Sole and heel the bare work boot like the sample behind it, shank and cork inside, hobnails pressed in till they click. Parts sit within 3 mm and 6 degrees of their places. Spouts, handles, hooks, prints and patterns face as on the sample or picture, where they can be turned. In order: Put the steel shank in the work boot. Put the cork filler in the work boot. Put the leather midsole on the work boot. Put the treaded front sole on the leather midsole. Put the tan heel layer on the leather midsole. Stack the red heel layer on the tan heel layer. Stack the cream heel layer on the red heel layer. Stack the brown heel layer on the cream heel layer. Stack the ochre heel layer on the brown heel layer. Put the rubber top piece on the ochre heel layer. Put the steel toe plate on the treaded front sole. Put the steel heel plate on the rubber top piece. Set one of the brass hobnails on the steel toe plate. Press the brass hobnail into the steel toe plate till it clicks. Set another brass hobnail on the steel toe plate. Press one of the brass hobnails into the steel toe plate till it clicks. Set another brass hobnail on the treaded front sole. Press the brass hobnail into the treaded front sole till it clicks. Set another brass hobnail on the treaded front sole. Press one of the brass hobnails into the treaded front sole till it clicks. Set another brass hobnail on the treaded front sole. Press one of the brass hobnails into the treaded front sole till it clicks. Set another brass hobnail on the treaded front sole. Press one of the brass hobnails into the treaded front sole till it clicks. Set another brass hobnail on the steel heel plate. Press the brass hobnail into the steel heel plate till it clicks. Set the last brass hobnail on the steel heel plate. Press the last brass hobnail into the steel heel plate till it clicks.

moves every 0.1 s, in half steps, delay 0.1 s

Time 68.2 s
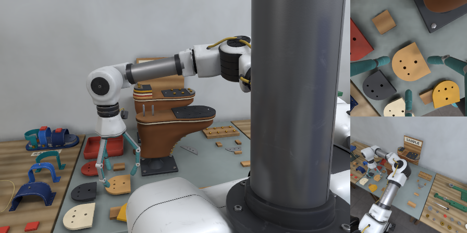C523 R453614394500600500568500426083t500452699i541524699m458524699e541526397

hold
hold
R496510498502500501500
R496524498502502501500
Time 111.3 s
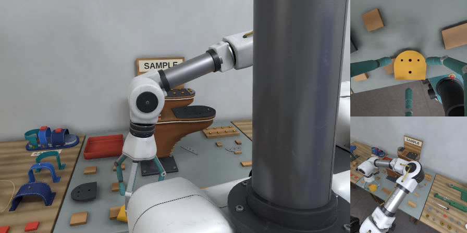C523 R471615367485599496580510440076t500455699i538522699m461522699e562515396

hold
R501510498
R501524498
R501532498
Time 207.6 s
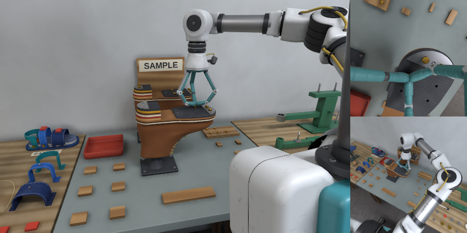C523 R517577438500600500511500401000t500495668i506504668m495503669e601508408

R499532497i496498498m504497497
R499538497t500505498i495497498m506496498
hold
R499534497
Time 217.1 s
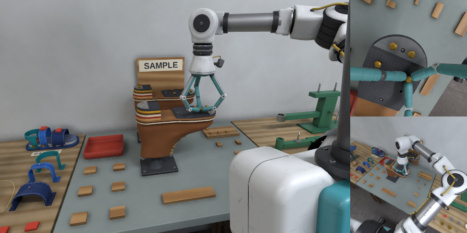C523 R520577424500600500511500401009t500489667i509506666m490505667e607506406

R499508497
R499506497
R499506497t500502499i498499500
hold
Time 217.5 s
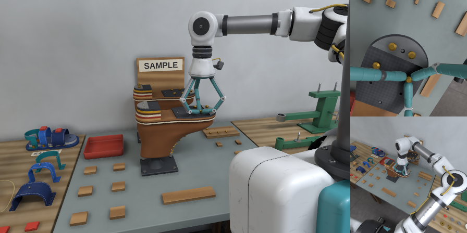C523 R520579424500600500511500401009t500489667i509506666m490505667e607507407

hold
hold
Ri498499499m502499499
Rt500501500i499500500m501500500
Rt500499500i501500500m499500500
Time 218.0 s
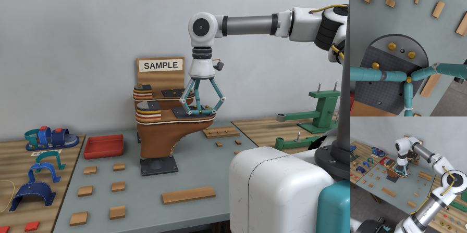C523 R520580423500600500511500401009t500490667i510506667m490505667e607507407

Rt500498500i501501500m499501500
Rt500497500i502501500m498501500
Rt500497500i502501500m498501500
hold
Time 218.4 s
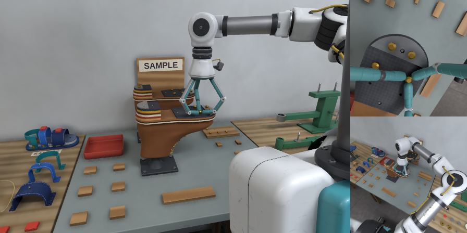C523 R520580423500600500511500401012t500488667i511507667m489506668e607507407

Rt500498501
R499496497
R498488499e502494496
R498480499t500502500i498499500m503499500
R498480499t500505500i496497500m505498500
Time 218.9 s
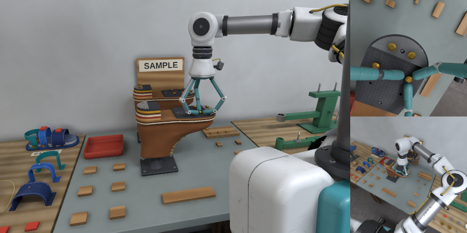C523 R520579424500600500510500401016t500485668i512507667m487506668e607507407

R500486496t500505500
R499494497t500505500i496498500m505498500
Rt500505500i496498500m504498500
Rt500505500i496498500m504497500
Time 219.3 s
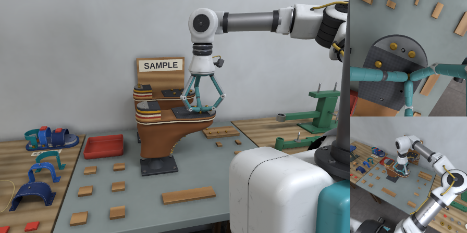C523 R520577424500600500510500401003t500492667i507504667m494504668e607506406

R499500497t500504500i496498500m504498500
R499510497t500502498i498499498m503498498
R499522497t500503498i496498498m504497497
R499532497
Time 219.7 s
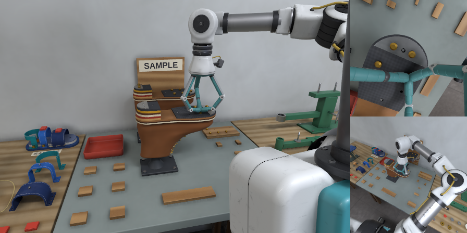C523 R520578424500600500511500401000t500495668i506503667m495503667e607506406

R499538497t500505498i494497498m506496498
R499538497t500505498
hold
hold
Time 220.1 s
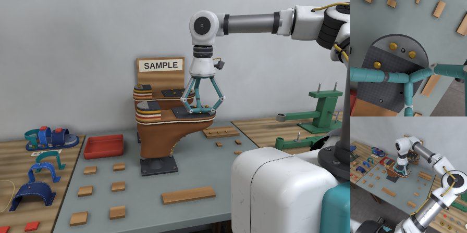C523 R519579424499600501510501401000t500495665i506503665m495503665e607507406

hold
R501518498
R501502498m506497500
R507486505t500501501i497499501m502499501
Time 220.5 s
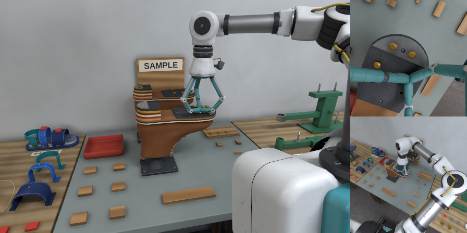C523 R520578424499600500510500401000t500495666i506503665m495503665e607507406

R513474516t500494501i503502501m496502501
R529470539t500489501i508504501m492505501
R544472560500502500500i508504501m492505501
R560490584e534516502
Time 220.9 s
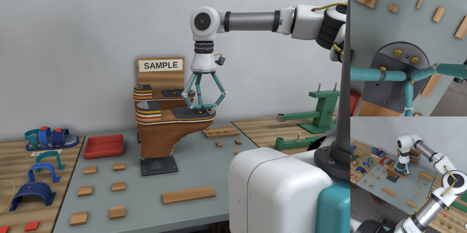C523 R522575428500600500511500401013t500486667i511507667m489507667e608506406

R570508602e534526506
R573528609e531532509
R569546608
R563564601
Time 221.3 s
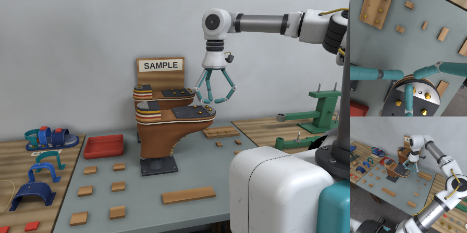C523 R534577445500600499510499400019t500484668i514508668m486508668e613510407

R559578595
R557586592
R555590589
R554594586
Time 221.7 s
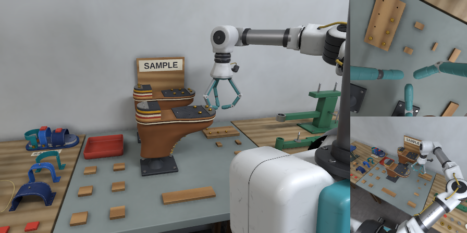C523 R544590462500600499510499400019t500484668i514508668m486508668e616518409

R553596584
R552598583
R549598580
R543594568e481556518
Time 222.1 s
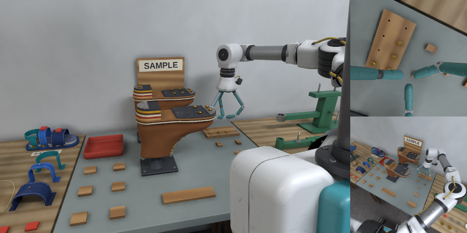C523 R553607477500600499510499400019t500484668i514508668m486508668e616527413

R535584556
R522568535
R512552518
R504530506
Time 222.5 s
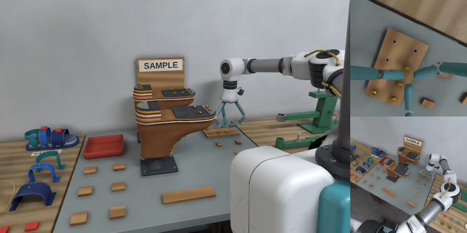C523 R559621486500600499510499400019t500484668i514508668m486508668e613536416

hold
hold
hold
R500510496502498501500
R499522497
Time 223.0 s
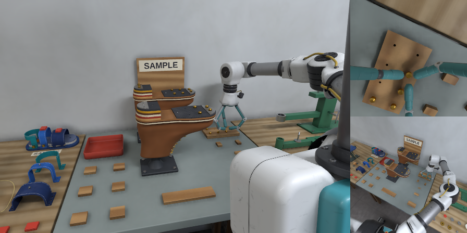C523 R559624487500600500510500400019t500484668i514508668m486508668e613538416

R499526497
R497520497
R497510497
hold
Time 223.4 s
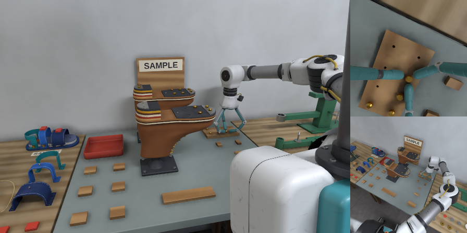C523 R559628487500600500511500401019t500484668i514508668m486508668e614540416

R499500497
Rt500503500i497499500m502498500
Rt500505500i495498500m504497500
Rt500505500i496497500m504497500
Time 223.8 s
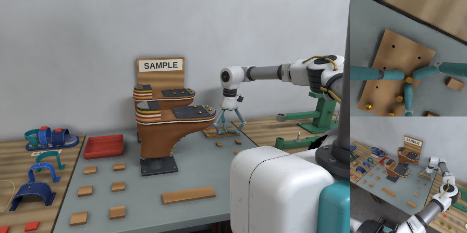C523 R559628487500600501511501401015t500486667i512507668m487507668e614540416

Rt500505500i496497500m505498500
Rt500500501i499499499m501500499
Rt500501499i497498498m503498498
hold
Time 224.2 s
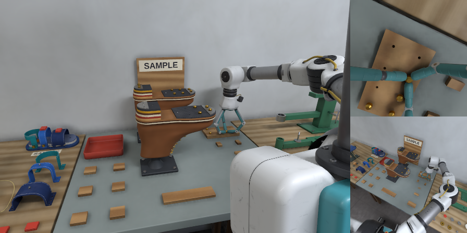C523 R559628487500600501511501401009t500490667i510506668m490506668e613540416

Ri497499498
hold
hold
R499490497
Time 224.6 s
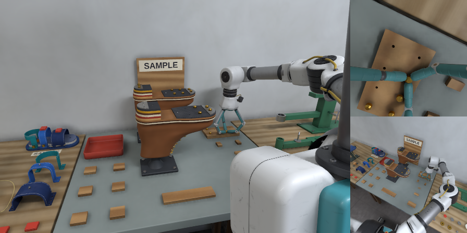C523 R559629487500600500511500401009t500490667i509506667m490505667e614540416

R500484496
R498472495
R495464491i498499499
R487454486
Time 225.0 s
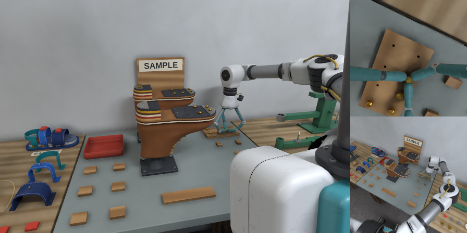C523 R559626487500600500511500401009t500489667i509506667m490505667e614539416

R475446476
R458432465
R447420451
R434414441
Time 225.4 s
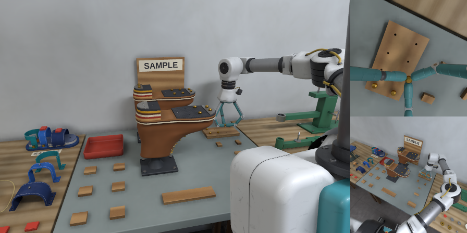C523 R555617483500600501511501401009t500489667i509505667m490505667e614535415

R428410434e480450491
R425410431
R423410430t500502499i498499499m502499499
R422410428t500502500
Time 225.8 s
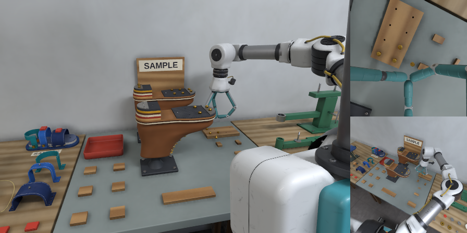C523 R543602472500600501511501401005t500491666i507505666m493504666e612526414

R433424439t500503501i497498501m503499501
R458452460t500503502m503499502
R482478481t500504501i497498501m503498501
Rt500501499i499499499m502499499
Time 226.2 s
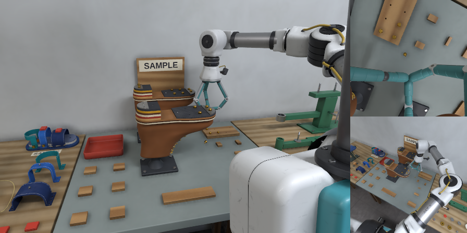C523 R533591463500600501511501401000t500494668i506503668m495503668e607519412

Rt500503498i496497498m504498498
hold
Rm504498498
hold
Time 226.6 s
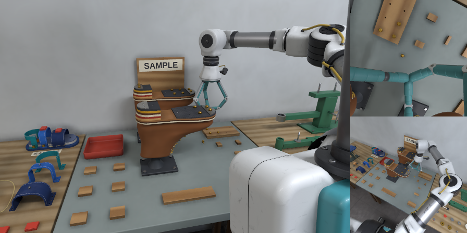C523 R533591463500600500511500401000t500494668i505503668m495503668e607519412

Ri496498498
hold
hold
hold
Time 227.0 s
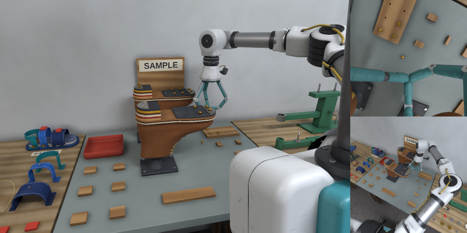C523 R533591463500600500511500401000t500494668i505503668m495503668e607519412

hold
Rt500502500i497498499m503499499
Rt500489513i508505513m495504510
Rt500457530i535520530m465521530
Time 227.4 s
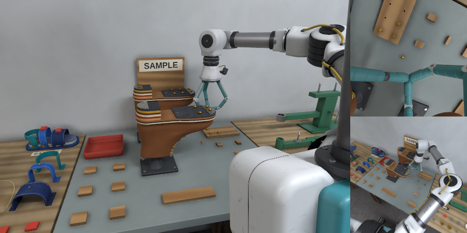C523 R533591463500600500511500401000t500494669i505503669m494503669e607519412

Rt500432529i559534530m441534531
Rt500433514i563536514m436537515
Rt500462501
Rt500484498i517510497m482510497
